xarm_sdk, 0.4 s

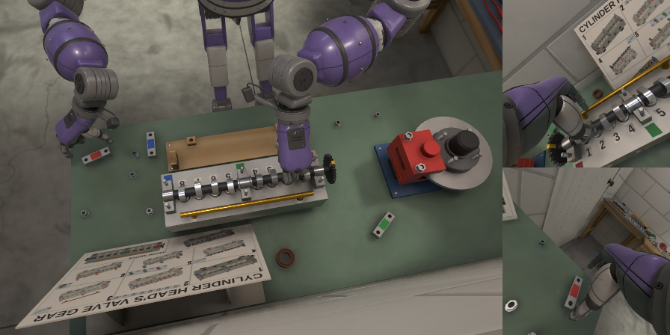R 413 -474 70, 0 0 -100, 26 -97 0, 60, tips 15 -4 125, 15 98 125, 6 44 74, -10 40 66. L 596 -9 175, 1 0 -100, -100 0 -1, 18, tips 15 -23 124, 15 -70 125, 6 -43 74, -10 -40 66. Base. Camera 842 -148 868, -35 9 -93, 18 98 3
right.set_servo_cartesian([412.9, -474.3, 70.2, 179.8, -0.1, 15.0])
right.set_gripper_position(535)
right.move_thumb(15.4, -4.4, 124.5)
right.move_index(15.0, 98.2, 125.4)
right.move_middle(6.2, 43.9, 74.4)
right.move_ring(-9.8, 39.9, 66.1)
left.set_servo_cartesian([596.3, -9.0, 174.7, -179.6, 0.0, -90.1])
left.set_gripper_position(162)
left.move_thumb(15.1, -23.3, 124.3)
left.move_index(15.5, -69.8, 124.9)
left.move_middle(6.4, -43.3, 74.0)
left.move_ring(-9.8, -40.5, 65.6)
base.move(0.0, 0.0, 0.0)

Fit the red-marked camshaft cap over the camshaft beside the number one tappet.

right.set_servo_cartesian([413.8, -474.5, 43.9, 179.8, 0.0, 16.6])
right.set_gripper_position(531)
right.move_thumb(15.5, -4.3, 124.6)
right.move_index(15.1, 97.6, 125.9)
right.move_middle(6.1, 43.4, 74.1)
right.move_ring(-9.8, 39.9, 66.2)
left.set_servo_cartesian([596.1, -9.2, 174.5, -179.7, 0.0, -90.1])
left.set_gripper_position(159)
left.move_thumb(15.2, -23.0, 124.3)
left.move_index(15.4, -70.0, 124.9)
left.move_middle(6.3, -43.1, 73.4)
left.move_ring(-9.8, -40.2, 65.5)
base.move(-0.1, 0.0, 0.0)
